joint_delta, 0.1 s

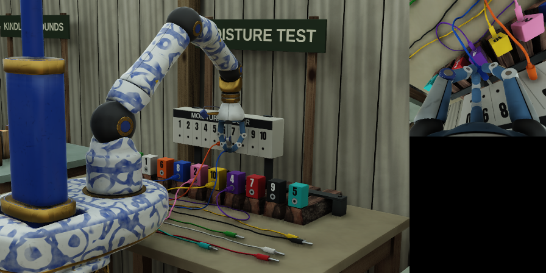R joints 8 38 19 85 -14 58 -13, 590 41 980, 2 -1 -100, 89 46 2, 7, tips 0 -10 146, 13 9 147, -8 1 144. Torso joints 564. Base. Camera -926 -1126 1364, 75 63 -18, 65 -76 1

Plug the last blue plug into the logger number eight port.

R500500502497497497492493t500508495i484489491m511498494
